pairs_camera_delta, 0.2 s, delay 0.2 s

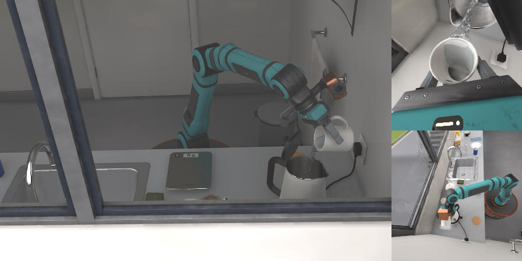R 415 24 1481, 62 76 19, -19 -9 98, 77. Camera 1216, -6 -81 -58

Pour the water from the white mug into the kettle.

position x=-22 y=-7 z=-14 rotation rx=+8.9 ry=+11.7 rz=-11.4 grip=-10
